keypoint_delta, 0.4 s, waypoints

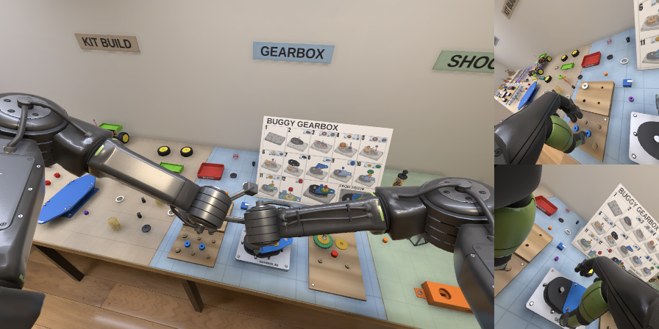R 36 543 334, 0 100 -1, 20 1 98, 84, tips 15 -3 124, 24 96 126, 6 96 125, -10 40 66, -22 39 60. L -107 507 336, 2 100 -1, 54 -2 -84, 24, tips 15 -28 124, 24 -66 126, 7 -66 126, -10 -40 66, -21 -39 59. Base. Camera 628, 0 65 76, 100 0 0

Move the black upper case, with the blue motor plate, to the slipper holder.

R499501499501501507501498498t500500500i500500500m500499500r500500500l500500500 L508490500467501499533499501t500499500i500500500m500500500r500500500l501499500 B500500500
